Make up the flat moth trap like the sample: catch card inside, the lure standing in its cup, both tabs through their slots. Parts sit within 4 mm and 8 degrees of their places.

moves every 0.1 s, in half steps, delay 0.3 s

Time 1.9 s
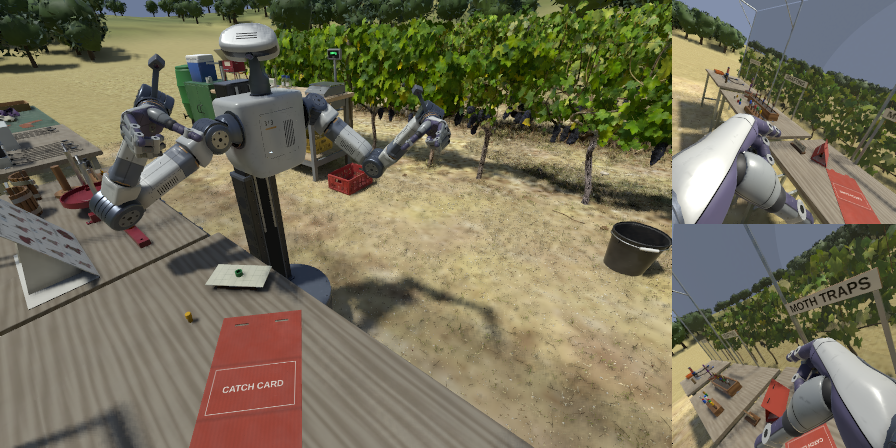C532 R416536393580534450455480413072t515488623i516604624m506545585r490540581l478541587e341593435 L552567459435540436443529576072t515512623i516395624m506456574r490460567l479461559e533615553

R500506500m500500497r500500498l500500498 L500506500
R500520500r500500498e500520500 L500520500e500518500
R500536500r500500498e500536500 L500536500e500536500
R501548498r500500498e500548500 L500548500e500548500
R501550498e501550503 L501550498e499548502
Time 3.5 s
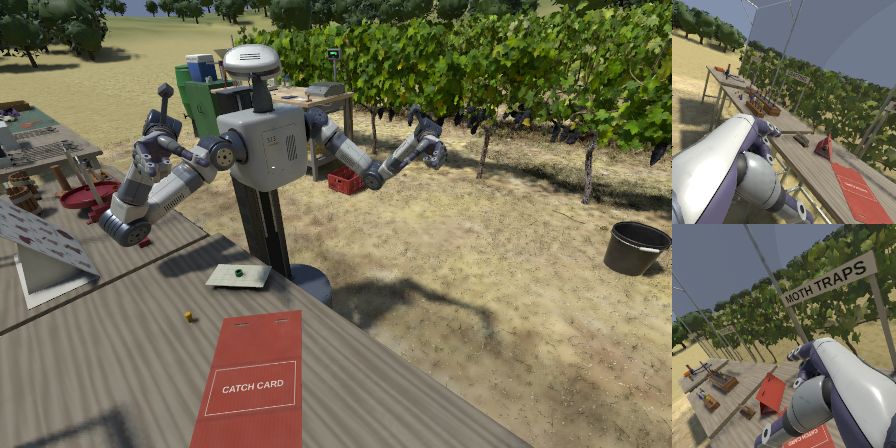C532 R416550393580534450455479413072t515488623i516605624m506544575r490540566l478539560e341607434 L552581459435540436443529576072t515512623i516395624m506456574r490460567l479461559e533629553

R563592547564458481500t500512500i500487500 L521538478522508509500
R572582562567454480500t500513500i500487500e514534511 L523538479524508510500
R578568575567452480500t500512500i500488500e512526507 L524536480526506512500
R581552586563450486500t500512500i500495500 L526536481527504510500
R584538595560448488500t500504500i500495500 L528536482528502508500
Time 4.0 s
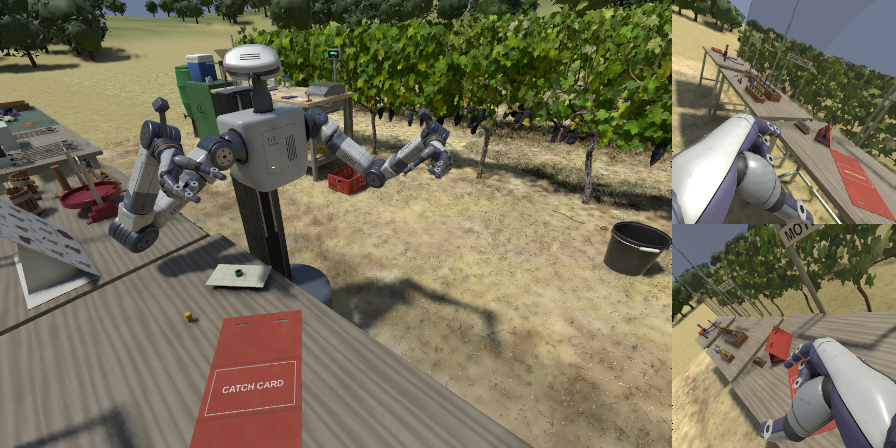C532 R426566400591537482475516405049t515502624i516589625m506544575r490540566l478539560e344615436 L554587456429543444445517582072t515512623i516395624m506456574r490460567l479461559e535625551

R586520599553448491500t500502500i499496500 L532534482530498505500
R583508602546450494500t500502500 L533530485529494502500
R578498598539452498500t500507499i500493499m500500499r500501499l501501499 L531526489526492500500
R572492592531456503500t500502500i500499500r500501500l501500500 L528524489523492498500
R564492583522462507500t500508499i501492499m500500499r500500499l500500499e523420448 L525522490522492495500
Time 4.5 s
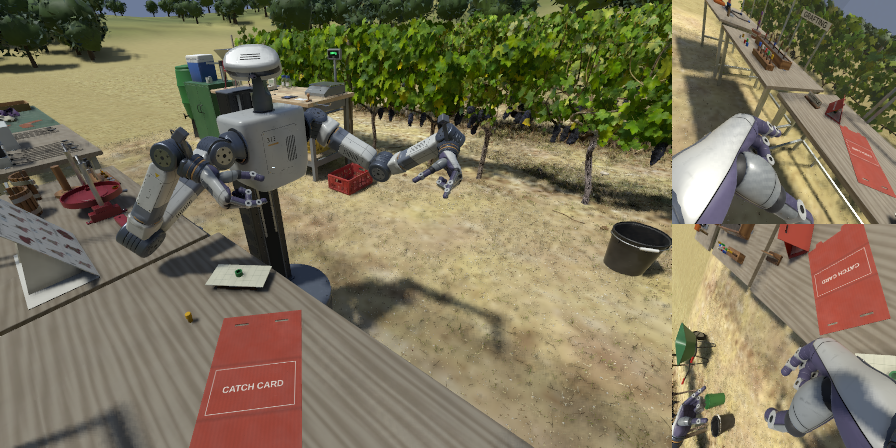C532 R447578425590518539519565426030t515516624i515577625m506544575r490540566l478539560e347617435 L561596451424549457447492585072t515512623i516395624m506456574r490460567l479461559e539615546

R556494573514470509500t500498500i500503500m500500501r500500501l500500501e545448451 L524520492519492493500
R550492567509474508500i500503500m500500501e579490453 L523520493514492492500
R551494572505474510500e611512454 L521520492515492491500
R562498586500472514500e646512455 L524522492516490486500
R570504599494470517500 L527526491517490485500
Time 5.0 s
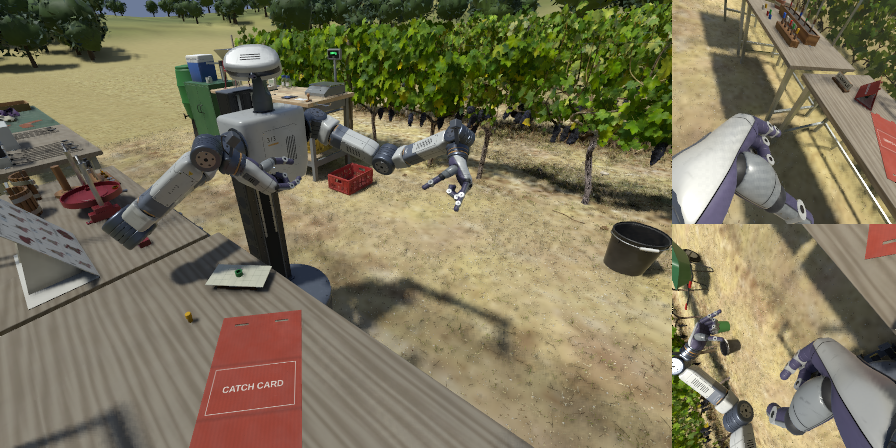C532 R464576449570506571538581456020t515522624i516571625m506544574r490540566l479539559e354601423 L568603449428559464442476578072t515512623i516395624m506456574r490460567l479461559e542606543

R572516607483472523500 L529532492515490484500
R569534607475478525500 L527534491514490481500
R565556603462484523500 L525536490514490478500
R561576588451490521500 L522536488512492477500
R554596560440498517500 L520536487509494475500
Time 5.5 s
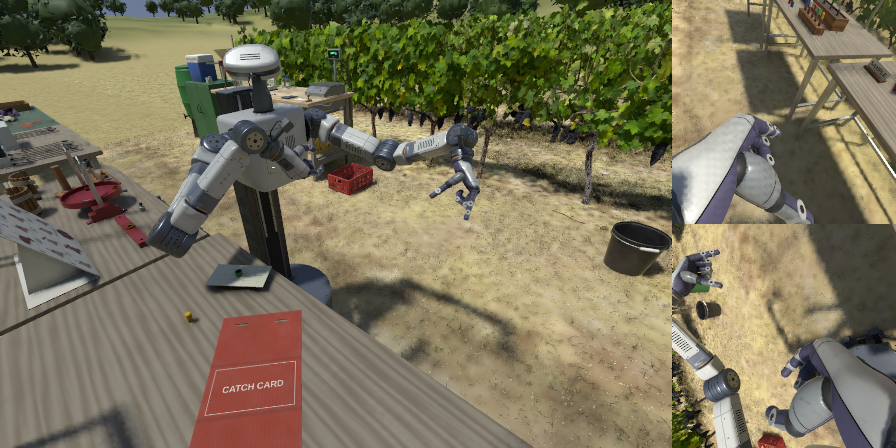C532 R479577472549516586536586463026t515518624i515575625m506544575r490540567l479539560e391602413 L575610447438571467433473569072t515512623i516395624m506456574r490460567l479461559e542602540

R550610534434504511500 L520538487509496475500
R543618503430506503500 L518540486507496474500
R537616476428508495500 L515540484507498474500
R531610446425508488500 L512540484505500473500
R526598429429506486500 L510538480503502473500
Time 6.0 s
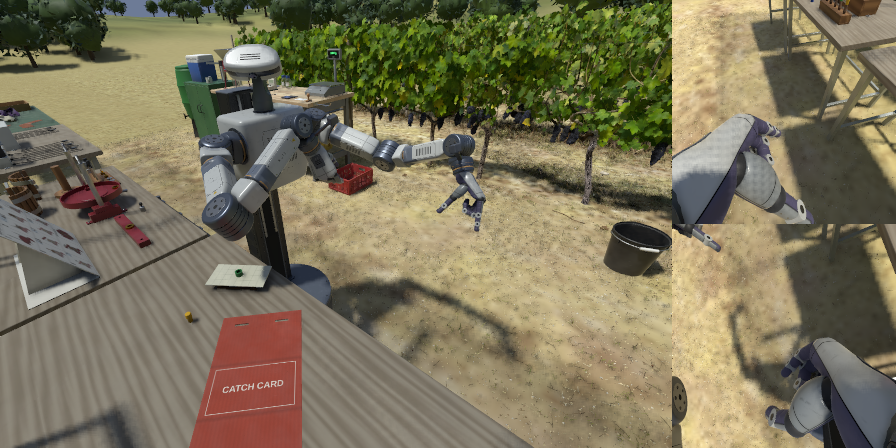C532 R495600491537560571525567430026t515518624i515575625m506544575r490540567l479539560e426592417 L582620444456585472424482562072t515512623i516395624m506456574r490460567l479461559e541602539

R519576425439504485500 L506534483503502476500
R510552435454502487500 L504526486502502482500
R504526460474502493500 L503514492
L499504497500500496500
L500498500
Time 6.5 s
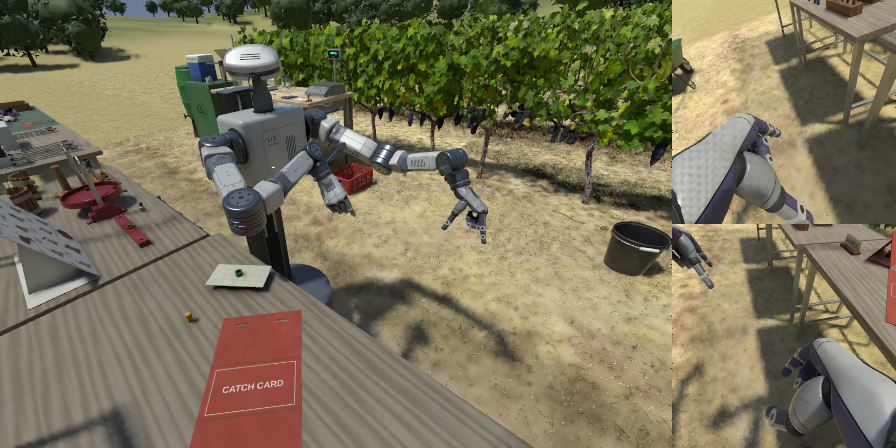C532 R503626477546586523524512404026t515518624i515575625m506544575r490540567l479539560e433592420 L586630440477594476422497562072t515512623i516395624m506456574r490460567l479461559e539606537

hold
hold
B500500497
B501500490
L500500500 B502500479
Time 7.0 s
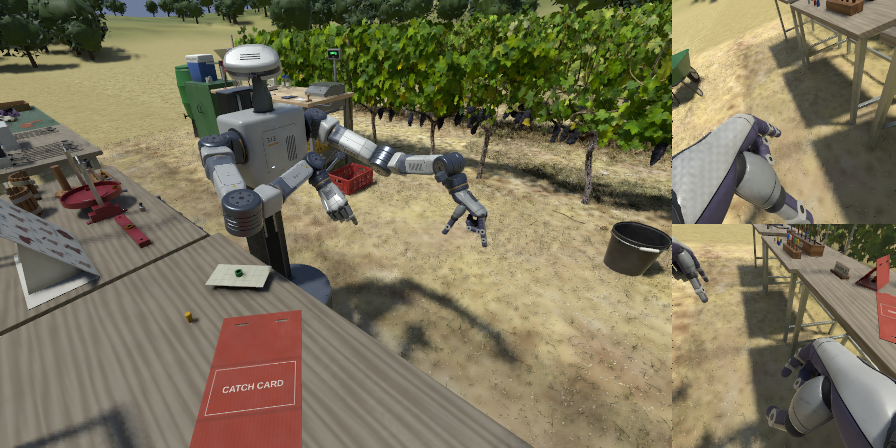C532 R503630471549586512524500403026t515518624i515575625m506544575r490540567l479539560e432592420 L586632439481595476422500562072t515512623i516395624m506456574r490460567l479461559e539607537

B503500469
B504500459
B505500450
B506501443
B507501436
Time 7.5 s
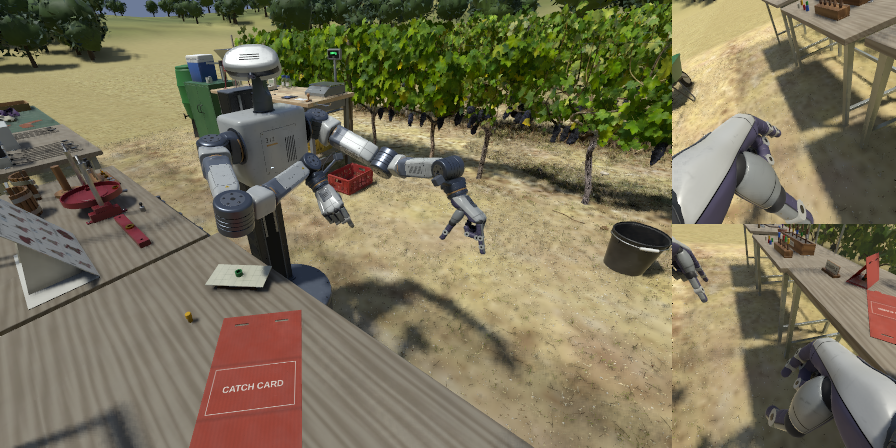C532 R499630466549586509518500402026t515518624i515575625m506544575r490540567l479539560e425592418 L580632429480595477426500567072t515512623i516395624m506456574r490460567l479461559e539606530

B507501430
B507502426
B508502423
B508503422
B508504421
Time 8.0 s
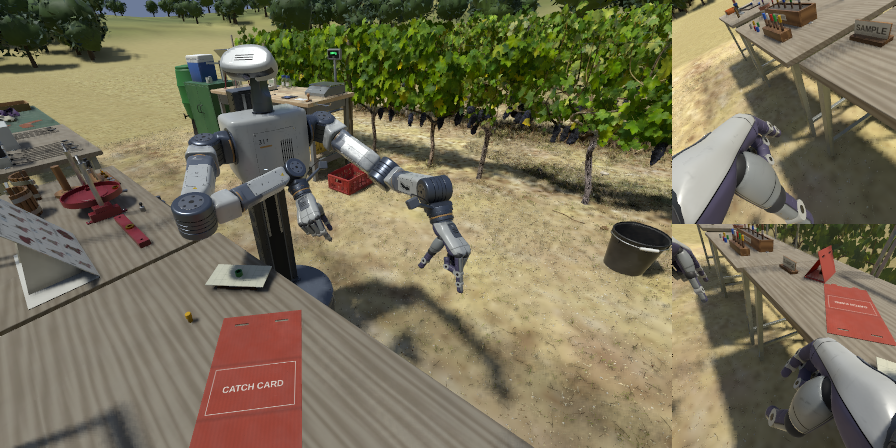C532 R482630448550586498495500400026t515518624i515575625m506544575r490540567l479539560e399592418 L552632394475595483442500582072t515512623i516395624m506456574r490460567l479461559e534606501

B508503423
B507504425
B505504429
B505504435
B505504442
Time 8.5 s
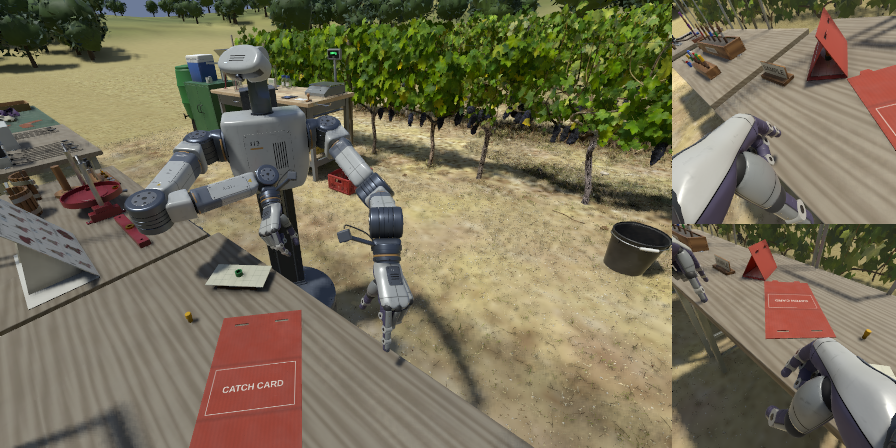C532 R454630431547586483466500406026t515518624i515575625m506544575r490540567l479539560e366592427 L505632359471595491469500595072t515512623i516395624m506456574r490460567l479461559e520606467

B504503449
B503503458
B502502467
B502502477
B501501488
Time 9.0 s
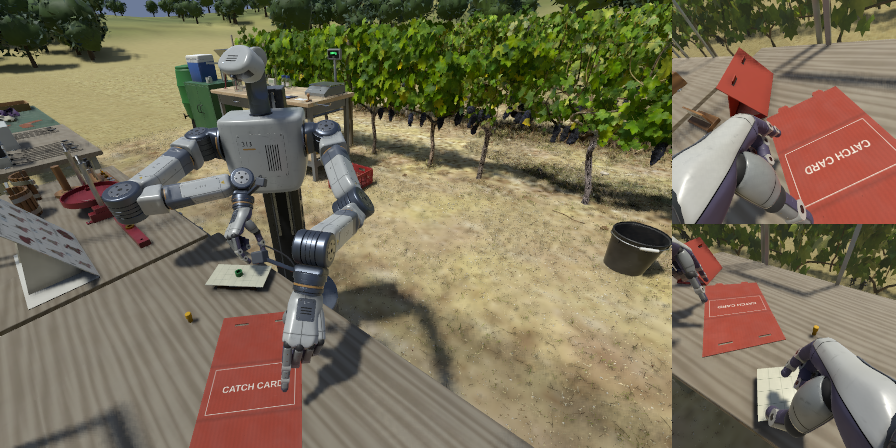C532 R429630425542586473445500417026t515518624i515575625m506544575r490540567l479539560e343592443 L462632343470595498493500600072t515512623i516395624m506456574r490460567l479461559e502606444

hold
hold
hold
hold
hold
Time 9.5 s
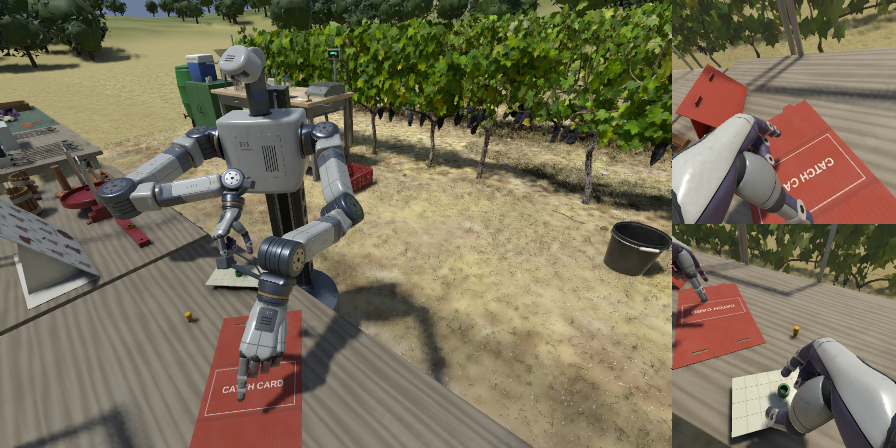C532 R421630424540586469439500421026t515518624i515575625m506544575r490540567l479539560e337592448 L448632340470595500500500600072t515512623i516395624m506456574r490460567l479461559e495606438

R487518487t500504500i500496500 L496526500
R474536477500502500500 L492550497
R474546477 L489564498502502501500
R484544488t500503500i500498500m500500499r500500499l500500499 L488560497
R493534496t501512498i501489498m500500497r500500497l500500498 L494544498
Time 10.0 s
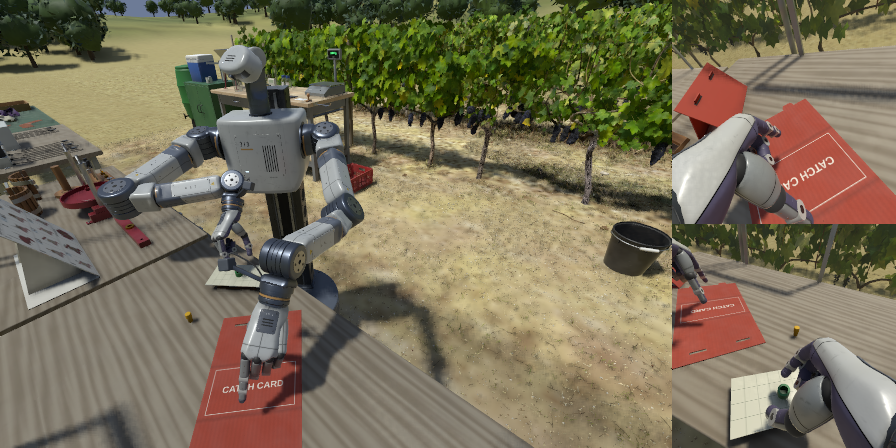C532 R420632423540586469439500421024t515520624i515574625m506544575r490540567l479539560e336593449 L448635340470595500500500600072t515512623i516395624m506456574r490460567l479461559e495607438

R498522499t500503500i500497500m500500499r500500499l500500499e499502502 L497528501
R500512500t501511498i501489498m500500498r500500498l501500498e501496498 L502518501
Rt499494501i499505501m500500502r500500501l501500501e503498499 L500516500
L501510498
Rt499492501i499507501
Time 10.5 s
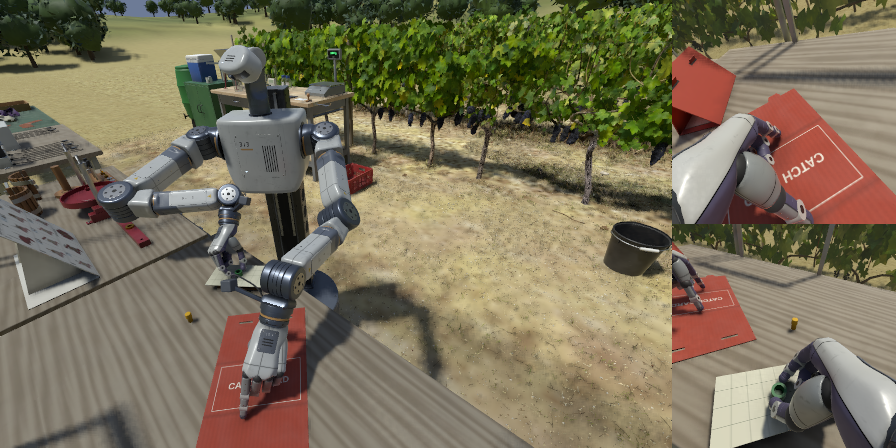C532 R417640420540586469438500422012t516528623i516566624m506544573r490540565l478539559e332597452 L446646339469595501501500600072t515512623i516395624m506456574r490460567l479461559e493611440

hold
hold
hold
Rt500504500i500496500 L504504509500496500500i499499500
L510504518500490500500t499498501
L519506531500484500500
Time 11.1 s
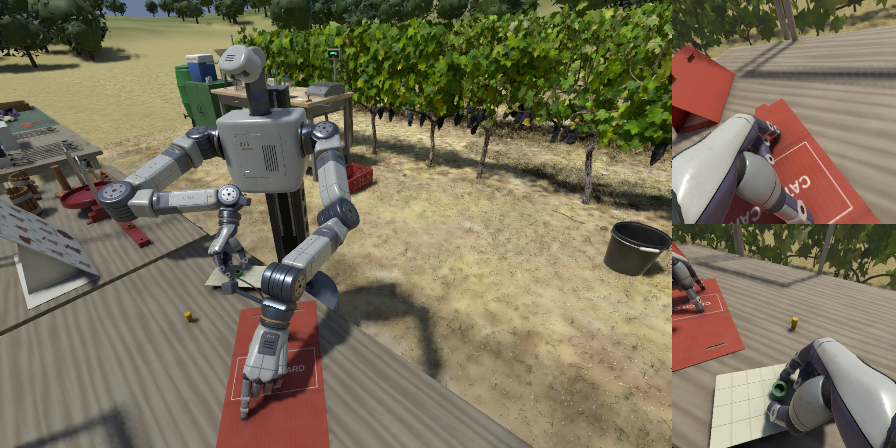C532 R417641421540586469438500422019t515523624i515571625m506544574r490540566l479539559e332596452 L446648339469595501501500600073t515513623i516395624m506456574r490460567l479461559e492612440

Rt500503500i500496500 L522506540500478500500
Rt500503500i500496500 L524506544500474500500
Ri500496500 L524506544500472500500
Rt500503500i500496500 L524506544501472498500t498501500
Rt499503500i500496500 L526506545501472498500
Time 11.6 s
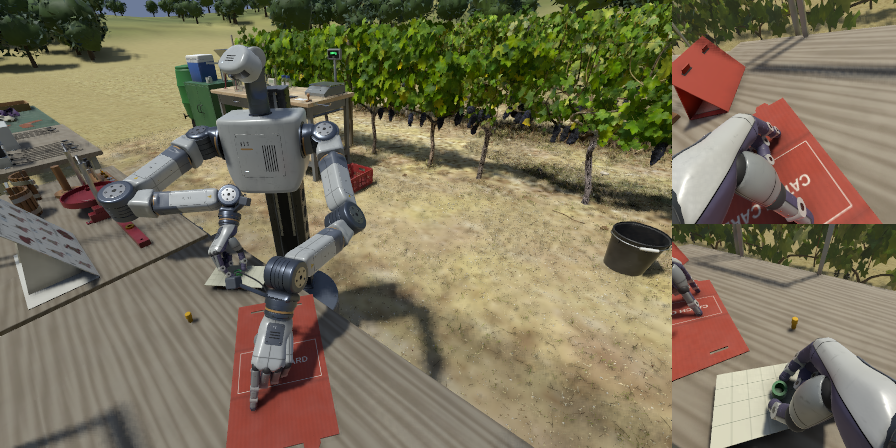C532 R417641421540586469438500421013t515527624i515567625m506544574r490540566l479539559e332596452 L449647345469595497491500600071t516511623i515395624m506456574r490460567l479461559e498617444

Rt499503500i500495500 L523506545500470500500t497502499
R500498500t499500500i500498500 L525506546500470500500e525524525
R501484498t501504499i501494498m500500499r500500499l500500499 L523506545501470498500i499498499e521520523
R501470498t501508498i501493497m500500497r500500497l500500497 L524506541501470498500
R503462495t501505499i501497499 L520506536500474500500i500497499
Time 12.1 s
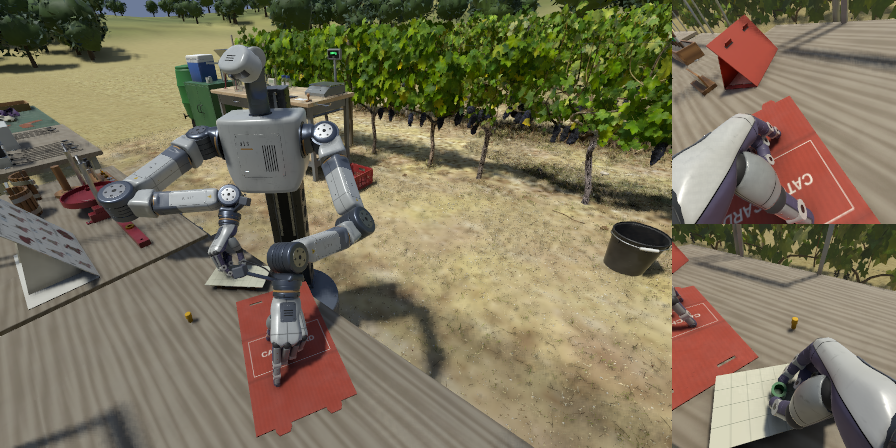C532 R417641421540586469438500422008t515530624i515562626m506544574r490540566l479539559e332596452 L455647355470595489466500594071t516511623i515395624m506456574r490460567l479461559e505625451

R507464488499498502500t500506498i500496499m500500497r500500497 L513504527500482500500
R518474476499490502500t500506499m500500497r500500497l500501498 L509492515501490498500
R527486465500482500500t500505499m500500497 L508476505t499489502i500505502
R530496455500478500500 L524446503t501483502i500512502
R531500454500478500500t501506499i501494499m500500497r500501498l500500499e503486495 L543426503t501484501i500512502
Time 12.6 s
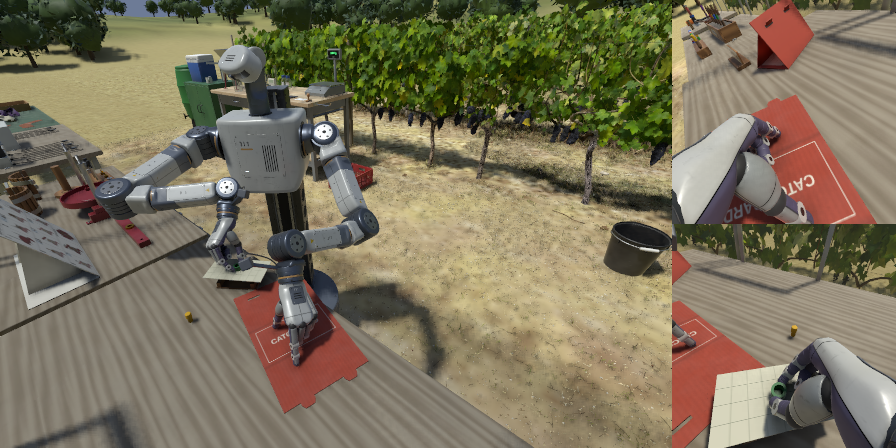C532 R418634420540586469438500421007t515530624i516561625m506544571r490540563l479539557e332593451 L460647364473595483446500584073t515513623i515394624m506456574r490460567l479461559e509630455

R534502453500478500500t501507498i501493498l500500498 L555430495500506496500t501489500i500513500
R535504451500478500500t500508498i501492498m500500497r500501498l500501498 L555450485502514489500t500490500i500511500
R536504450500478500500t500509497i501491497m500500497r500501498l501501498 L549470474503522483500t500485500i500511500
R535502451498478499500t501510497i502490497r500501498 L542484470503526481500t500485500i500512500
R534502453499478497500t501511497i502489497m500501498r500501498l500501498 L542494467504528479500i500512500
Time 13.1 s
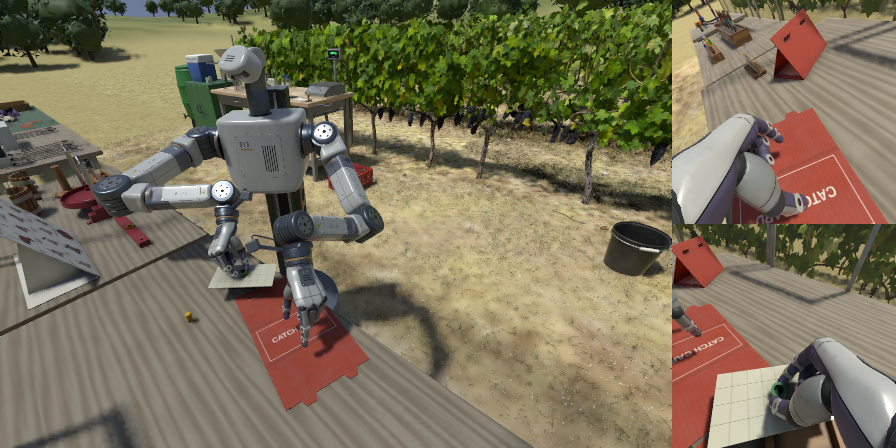C532 R426632409544587477453500411007t516531624i515561626m507544567r490541560l478540554e334590449 L468635365475595483446501584048t515495624i515407626m506456574r490460567l479461559e513625454

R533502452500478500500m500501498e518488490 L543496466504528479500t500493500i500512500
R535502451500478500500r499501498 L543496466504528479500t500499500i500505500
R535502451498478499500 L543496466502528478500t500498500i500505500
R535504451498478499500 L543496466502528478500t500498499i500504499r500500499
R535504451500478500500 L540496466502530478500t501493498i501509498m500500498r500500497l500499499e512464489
